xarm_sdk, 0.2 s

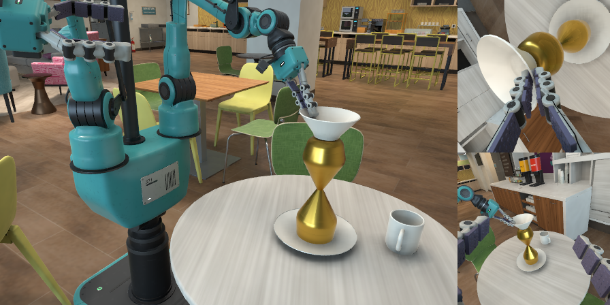R 474 -393 1286, 57 82 -11, 74 -56 -37, 116. L 597 52 1087, 57 -22 -79, -74 28 -61, 6. Camera 909 -752 1311, -53 76 -37, 82 57 1
right.set_servo_cartesian([473.5, -392.5, 1285.9, -106.2, -67.2, -19.8])
right.set_gripper_position(850)
left.set_servo_cartesian([596.7, 52.2, 1086.8, -142.2, -0.1, -111.2])
left.set_gripper_position(41)

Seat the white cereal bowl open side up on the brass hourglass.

right.set_servo_cartesian([473.3, -392.4, 1286.0, -106.2, -67.3, -19.7])
left.set_servo_cartesian([597.0, 52.7, 1083.5, -142.1, -0.1, -111.1])
left.set_gripper_position(8)
